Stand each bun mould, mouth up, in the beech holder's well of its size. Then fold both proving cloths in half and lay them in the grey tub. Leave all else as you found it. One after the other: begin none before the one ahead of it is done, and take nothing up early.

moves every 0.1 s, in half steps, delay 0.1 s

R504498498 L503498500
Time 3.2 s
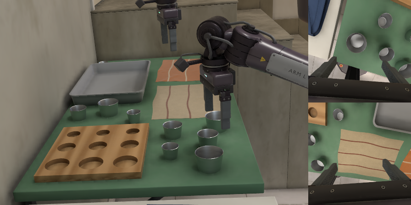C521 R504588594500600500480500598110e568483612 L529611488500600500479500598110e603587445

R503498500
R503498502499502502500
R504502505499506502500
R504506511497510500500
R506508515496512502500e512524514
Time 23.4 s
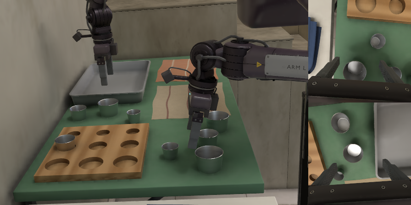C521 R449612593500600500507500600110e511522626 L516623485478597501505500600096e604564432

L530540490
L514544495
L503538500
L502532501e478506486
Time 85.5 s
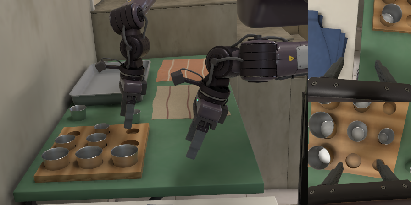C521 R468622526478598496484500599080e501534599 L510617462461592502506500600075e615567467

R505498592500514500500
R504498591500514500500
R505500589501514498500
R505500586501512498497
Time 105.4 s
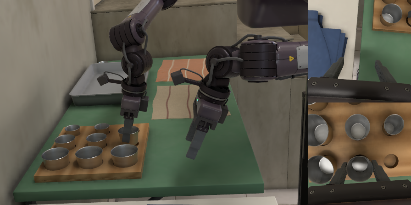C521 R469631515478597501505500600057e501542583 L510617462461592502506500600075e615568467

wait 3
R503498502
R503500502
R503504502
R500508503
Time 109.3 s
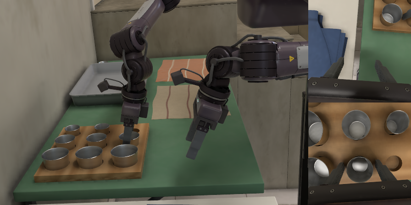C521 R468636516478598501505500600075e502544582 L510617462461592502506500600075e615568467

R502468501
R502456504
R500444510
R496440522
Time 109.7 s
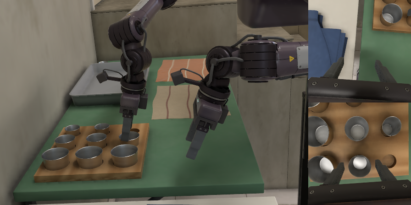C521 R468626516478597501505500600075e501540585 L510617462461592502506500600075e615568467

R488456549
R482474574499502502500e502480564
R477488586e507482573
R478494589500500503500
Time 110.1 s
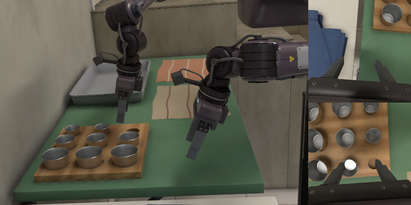C521 R464619530477597501506500600075e501536598 L510617462461592502506500600075e615568467

R479498587
R477496586500500503500
R477496586500500503500
R477496586500500503500
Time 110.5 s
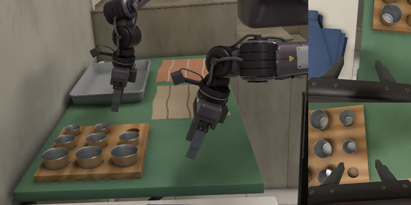C521 R459619550475597501506500600075e506534614 L510617462461592502506500600075e615568467

R477496586499500504500e528482556
R476496587499500504497
R477496586500500503500
R479498587
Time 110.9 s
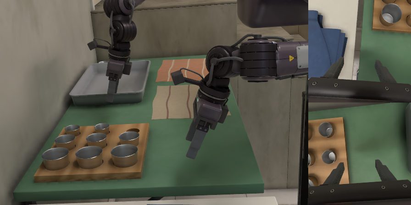C521 R453618569473596501506500600075e513530626 L510617463461592502506500600075e615568467

R479498584500500503500
R479496584
R478496581500500503500e527488531
R479496577e522488524
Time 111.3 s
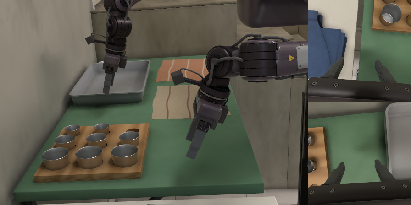C521 R448618588471596501506501600072e520528635 L510617463461592502506500600075e615567467

R481496571500502503500e518490519
R483496562e518490519
R486496555500500503500
R488496549500500503500
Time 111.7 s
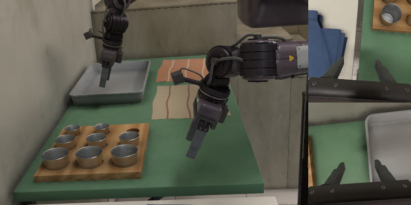C521 R444618603470595501506501600072e524526639 L510617463461592502506500600075e615568467

R490496540
R493498530502500501500
R495498524
R497498520
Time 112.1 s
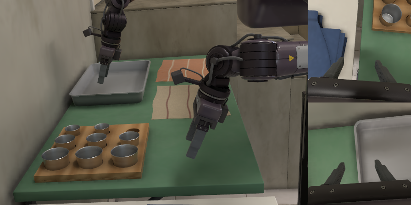C521 R441617611469595502506500600072e526526640 L510617463461592502506500600075e615568467

R499498512
hold
hold
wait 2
R502498497
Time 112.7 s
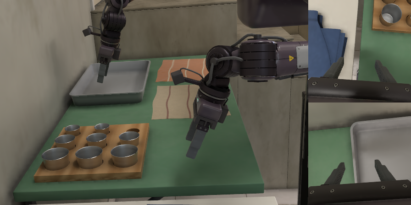C521 R441617612469595502506500600072e526526640 L510617463461592502506500600075e615568467

R502498494
hold
hold
hold
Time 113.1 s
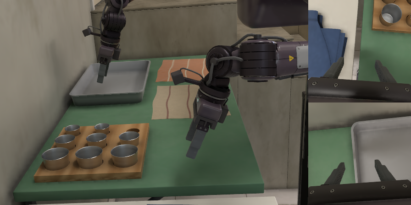C521 R441617612469595502506500600072e526526640 L510617463461592502506500600075e615568467

B500499500
B500494500
B501486500
R503498502499500502500 B502479500
B502472500
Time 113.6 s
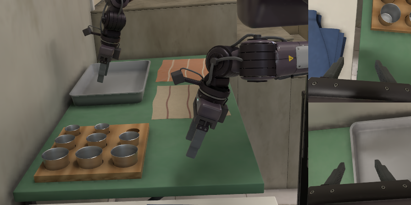C521 R441617615468595502506500600072e526526646 L510617466461592502506500600075e615568472

B502465500
B503459500
B504454501
B504450501
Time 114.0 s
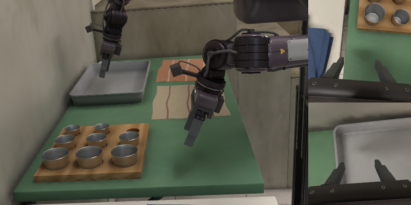C521 R441617629468595502506500600072e527526658 L510617480461592502506500600075e615568485

B504446500
B504443500
B504441500
B504440500
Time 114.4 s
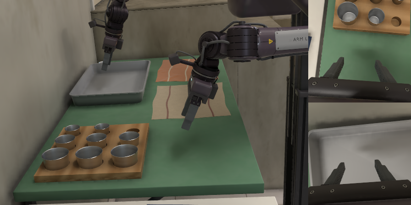C521 R440617656468595501506500600072e526526689 L510617507461592502506500600075e615568516

B504439500
B504439501
B504442501
B504445500
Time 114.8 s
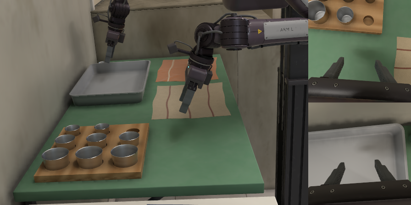C521 R440617684468595501506501600072e526526716 L510617535461592502506500600075e615568543

B504447500
B504451500
B503456500
B503462500
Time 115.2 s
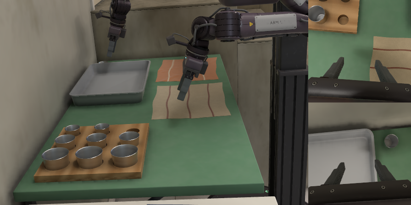C521 R440617704468595501506501600072e525526733 L509617556461592502506500600075e614568560

B502467501
B502474501
B501481500
B501489500
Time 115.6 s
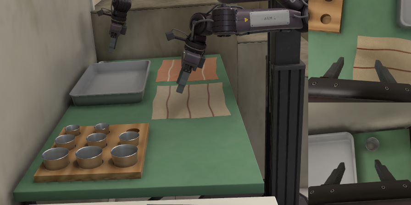C521 R440617720468595501506501600072e525526750 L509617572461592502505501600075e614568577

B500495500
hold
hold
hold
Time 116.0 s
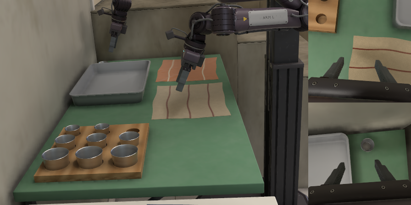C521 R440617722468595501506501600072e525526751 L509617573461592502505500600075e614568578

hold
R502500501
hold
hold
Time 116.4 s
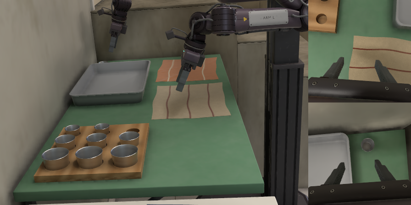C521 R440617722468595501506501600072e525526751 L509617574461592502506500600075e614568578

hold
R496500502
R487502508500500500497
R475504513
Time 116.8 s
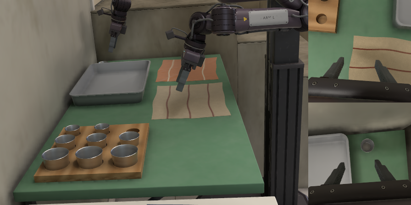C521 R438618723468595501506501600072e524526751 L509617573461592502506500600075e614568578

R465506519502500501500
R457514523
R455520526502500501497
R464532521502500501497
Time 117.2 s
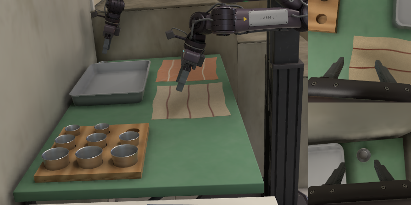C521 R429621728468595502506500600067e518528745 L509617573461592502506500600075e614568578

R475544513502500501497
R490546507500500500496
R499542502
R503536500
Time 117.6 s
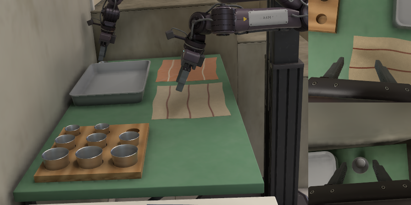C521 R425632731468595502506500600062e515534739 L509617573461592502506500600075e615568578

R502528497
R501520498
R502512497
R503506500
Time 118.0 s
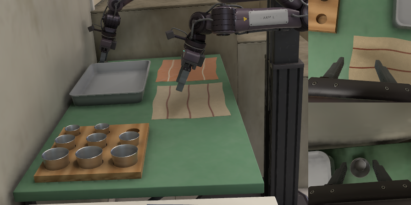C521 R425637730468595502506500600062e514536737 L509617573461592502506500600075e615568578

R503500500
hold
hold
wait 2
R501498498502500501497
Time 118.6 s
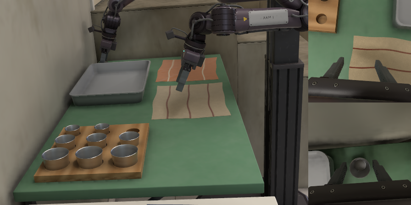C521 R425637730468595502506500600062e514537736 L509617573461592502506500600075e614568578

hold
R504498498500500500500
hold
hold
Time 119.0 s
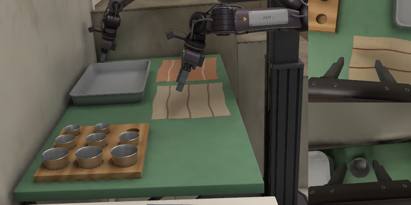C521 R425637730468595502506500600062e514537737 L509617573461592502506500600075e614568578

R503498500500500500497
hold
R501498498500500500497
hold
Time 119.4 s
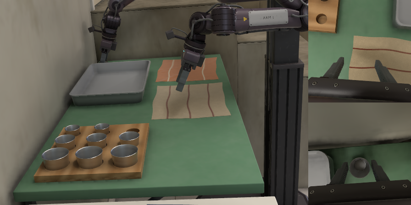C521 R425637730468595502506500600053e514537736 L509617573461592502506500600075e614568578

R502496497500500500497
hold
R503498500500500500497
hold
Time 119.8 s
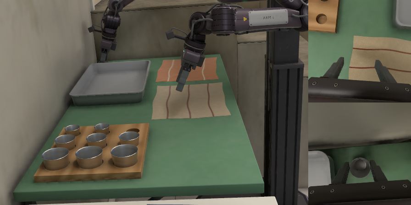C521 R425637730468595502506500600047e514537736 L509617573461592502506500600075e614568578

R501498498500500500497
hold
R501498498502500501497
R503498500502500501497
R504498498
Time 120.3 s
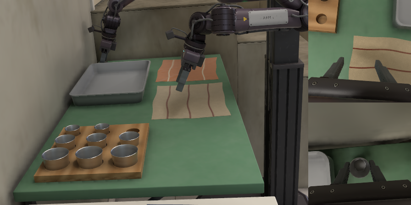C521 R425637730468595502506499600046e514537736 L509617573461592502506500600075e614568578

R504498498500500500497
hold
hold
R501488498
R501478498e499484504
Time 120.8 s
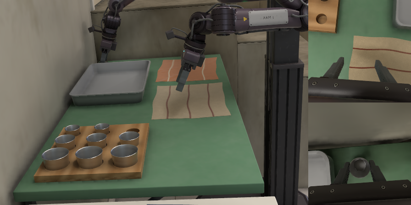C521 R425636730468595502506499600046e514536737 L509617573461592502506500600075e614568578

R501464498
R501452498
R503436500
R503428492
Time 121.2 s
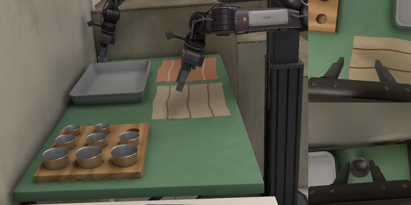C521 R425626730468595502506500600046e515531741 L509617573461592502506500600075e614568578

R508440466500498500500
R514460438500496500500
R516480419500496500500e490490493
R519492409500496500500
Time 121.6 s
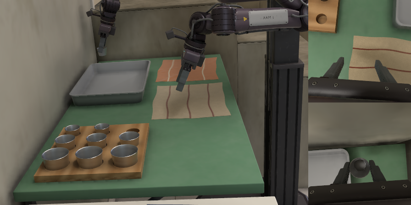C521 R427617721467595502504500600046e517528743 L509617573461592502505500600075e614568578

R519498406500494500500
R519500409
R520498407498496499500
R519498409498494499500
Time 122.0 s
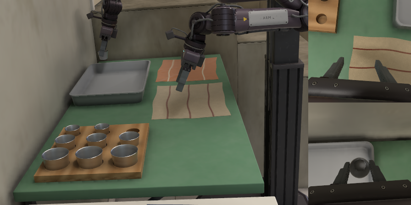C521 R431617701467595500501500600046e514528740 L509617573461592502506500600075e614568578

R519498409500494500500e477504467
R520498407500496500500e475502463
R519498409500496500500e474506458
R521500410500494500500e475510453
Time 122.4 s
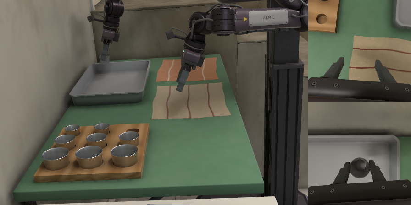C521 R435617678468595499496500600046e507530730 L509617573461592502505500600075e614568578

R521500410500494500500e474510448
R521498410500496500500e476510446
R518498411500496500500e478510443
R518498411500494500500e481508443
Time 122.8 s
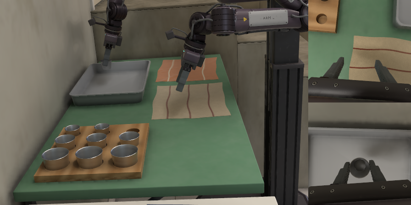C521 R439617658468595498492500600046e502532719 L509617573461592502505500600075e614568578

R519498412e482506438
R519498416499496502500e484506438
R517498425499496502500
R515498434500496500500
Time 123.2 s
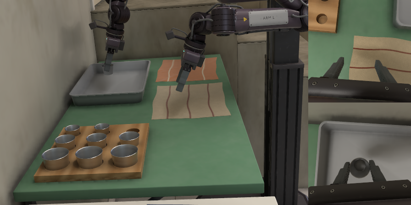C521 R443617639468594496489500599046e499533706 L509617573461592502506500600075e614568578

R515498441500496500500
R513498447
R510498457500498500500
R508498466
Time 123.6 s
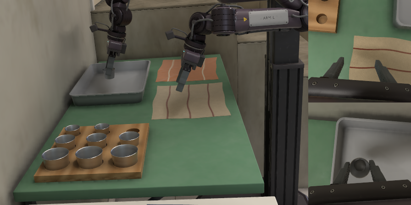C521 R445617627468595496487500599046e498535695 L509617573461592502506500600075e614568578

R508498473500498500500
R509498479
R506498489
hold
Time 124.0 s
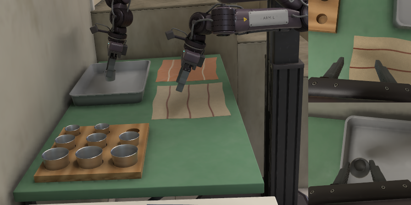C521 R446617622468595496486500599046e498535691 L509617573461592502506500600075e614568578

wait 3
R502498504
R501498506
hold
hold
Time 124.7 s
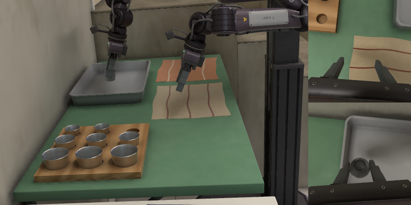C521 R446617622468595496486500599046e498535691 L509617573461592502506500600075e614568578

R503498502
B499504500
B496511500
B493520500
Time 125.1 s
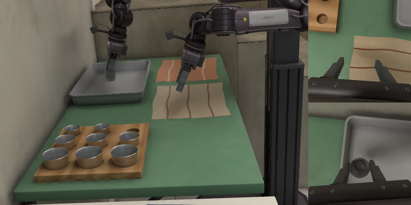C521 R446617621468595495486500599046e498535690 L510617572461592502506501600075e615568576

B491528500
B488536501
B485543501
B484548500
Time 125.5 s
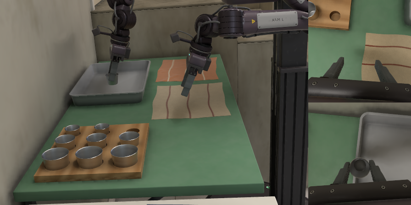C521 R450617607468595495486500599046e501535679 L514617558461592502505500600075e618568566

B483552500
B481556501
B480557501
B481557500
